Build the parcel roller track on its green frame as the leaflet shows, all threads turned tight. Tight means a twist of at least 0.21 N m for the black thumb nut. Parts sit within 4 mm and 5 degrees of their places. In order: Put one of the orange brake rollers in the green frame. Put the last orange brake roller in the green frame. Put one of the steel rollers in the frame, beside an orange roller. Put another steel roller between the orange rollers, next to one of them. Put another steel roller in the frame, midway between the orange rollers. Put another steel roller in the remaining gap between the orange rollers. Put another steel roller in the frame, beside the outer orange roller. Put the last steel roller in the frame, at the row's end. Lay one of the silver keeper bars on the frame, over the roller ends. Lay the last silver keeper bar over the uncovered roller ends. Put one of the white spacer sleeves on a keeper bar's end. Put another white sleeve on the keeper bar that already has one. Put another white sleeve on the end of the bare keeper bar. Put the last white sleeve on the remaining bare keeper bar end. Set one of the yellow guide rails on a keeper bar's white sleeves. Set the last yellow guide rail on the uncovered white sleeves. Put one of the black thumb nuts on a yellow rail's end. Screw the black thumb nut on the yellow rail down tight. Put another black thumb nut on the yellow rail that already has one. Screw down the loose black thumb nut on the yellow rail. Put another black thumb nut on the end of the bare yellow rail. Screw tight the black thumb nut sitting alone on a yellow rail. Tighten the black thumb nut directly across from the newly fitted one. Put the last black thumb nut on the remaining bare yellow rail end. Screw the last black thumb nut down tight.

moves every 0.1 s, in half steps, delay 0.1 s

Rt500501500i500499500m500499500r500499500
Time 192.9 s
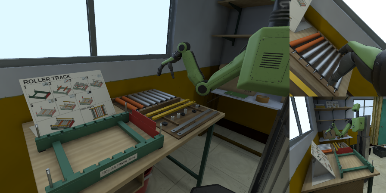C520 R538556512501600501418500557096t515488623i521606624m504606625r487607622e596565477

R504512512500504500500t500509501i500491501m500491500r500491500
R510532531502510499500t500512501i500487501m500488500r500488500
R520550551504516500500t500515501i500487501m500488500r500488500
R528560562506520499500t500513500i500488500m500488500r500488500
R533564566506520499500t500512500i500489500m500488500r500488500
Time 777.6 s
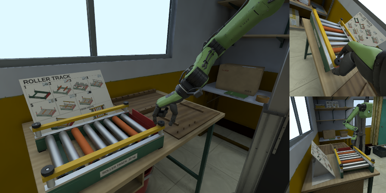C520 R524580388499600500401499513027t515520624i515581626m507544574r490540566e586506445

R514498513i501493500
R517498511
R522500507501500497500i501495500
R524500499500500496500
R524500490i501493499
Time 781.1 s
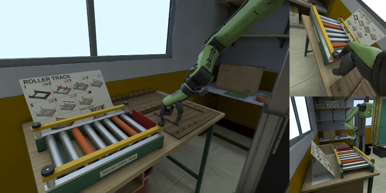C520 R531579391502600500401502514022t515520624i515570625m507544574r490540566e588504449

R495502473i500502500
R486504478i500504501
R480504483i500506501
R477502492499500503500i500508501
R477504499499500503500i499511501
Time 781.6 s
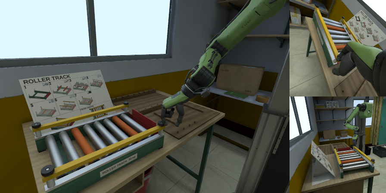C520 R529579385503600500401503513019t515520624i516565624m507544574r490540566e588508444

R474504507i498514502
R476502515502500504500i498516502
R482502526i497516502
R490504532i497512501
R498502530501500502500i498505500
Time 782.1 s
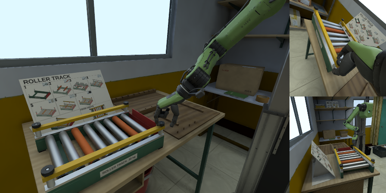C520 R524579385500600500401500512026t515520624i516578626m507544574r490540566e586507444

R504498520i500496500
R512498514i501492499
R516500509
R520500508501500497500i501496500
R522500502i501495500
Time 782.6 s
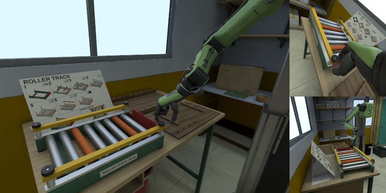C520 R526580392499600500401499512026t515520624i514578625m507544574r490540566e586503448

R522498495498500496500i501494500
R523500488i501492499
R518500479500500496500
R511498474i502492499
R502498470
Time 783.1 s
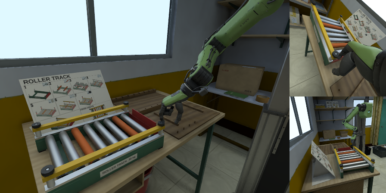C520 R531580391502600500401502513024t515520624i514574625m507544574r490540566e588504449

R493502470
R487504475i501503501
R483504484i500505502
R479504491501500502500i500508502
R476504497499500503500i499510502
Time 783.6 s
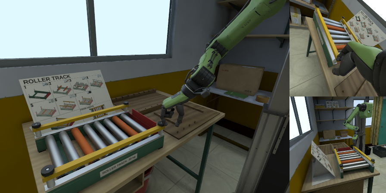C520 R530579385503600500401503513019t515520624i516565624m507544574r490540566e588508444

R473504505499500503500i499513502
R476504515502500504500i498515502
R483504523i497515501
R490502532501502502500i497512500
R498500530501502502500
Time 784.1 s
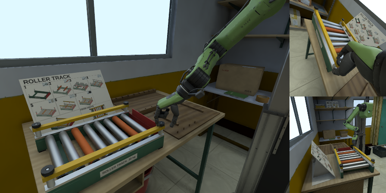C520 R524580385500600500401500512025t515520624i516577626m507544574r490540566e586507443

R504498520i500497500
R512498514i501493500
R517500511i501493500
R520500508499500498500
R522500502499500498500i500495499
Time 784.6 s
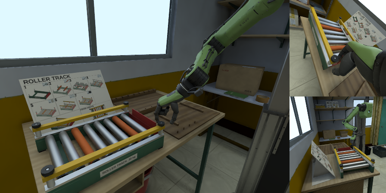C520 R526580392500600500401500513026t515520624i515578626m507544574r490540566e586503448

R518500504
R511500512i501493499
R492500511
R470502503502500504500i500499500
R459502488500500504500i500502500
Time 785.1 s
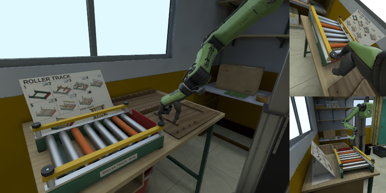C520 R528580394500600500401500513023t515520624i515572625m507544574r490540566e586501451

R464500471
R480500470501500502500
R492498484
hold
hold
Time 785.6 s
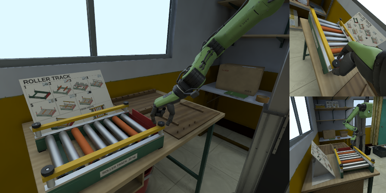C520 R521580389498600500401498513024t515520624i515574625m507544574r490540566e585506444

hold
hold
R502500490500500500500
R505500479499500498500
R513500473500500496500
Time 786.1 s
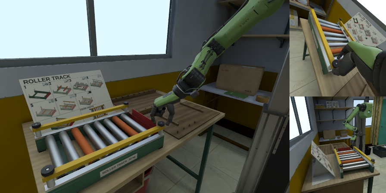C520 R521580388498600500401498513024t515520624i515574625m507544574r490540566e585506444

R520498474500500496500
R522498486
R518500504
R507502512
R494502514501500502500i499498500
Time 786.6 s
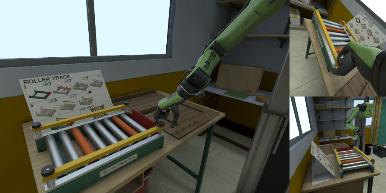C520 R525580384501600500401501513025t515520624i516575625m507544574r490540566e587509442

R490504519
R491504521
R498504522
R504502520500500500500i499498500
R507502517i499497500
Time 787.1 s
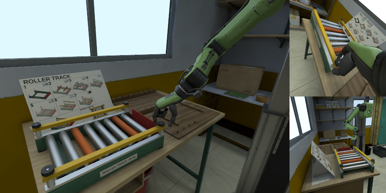C520 R523580387499600500401499512025t515520624i515575625m507544574r490540566e586507444

R509500513
R510500510i500495500
R510500510i500493500
R511500508
R512502505i501491499
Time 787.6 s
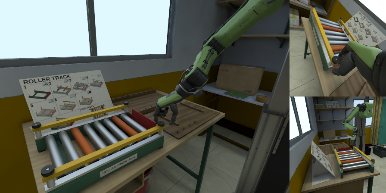C520 R525580390499600500401499512026t515520624i514578626m507544574r490540566e586504447

hold
Ri501489499
Ri501489499
Ri501488498
Ri502487498
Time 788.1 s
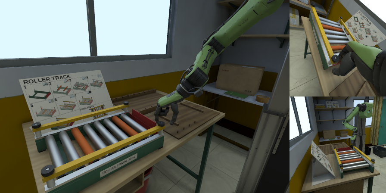C520 R525580391500600500401500512026t515520624i514578626m507544574r490540566e586504448

Ri502487498
Ri502487498
R504500500i502486498
R498500505
R489500508501500502500i502486498
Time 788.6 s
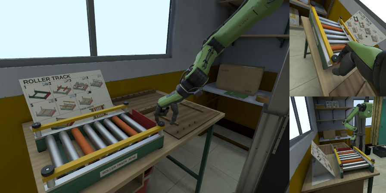C520 R525581391500600500401500512025t515520624i514576626m507544574r490540566e586504448

R483500498501500502500
R479498486499502503500t500503500i500496499
R483498482500510500500i500498500
R492498484499518498500t501509499i501495499m500500498r500500498
R498498492499522498500t500501500i499505501m500500501r500500501
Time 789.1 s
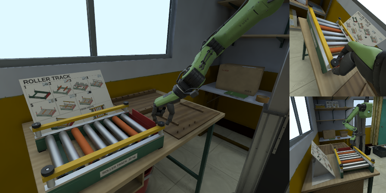C520 R521581390498600500401498516018t515522624i516566624m507544574r490540566e585506444

R499498498499522498500i499506501r500500501
R499500498499514498500t500498501i499506501
Ri500502500
hold
Rt500505500i500495500
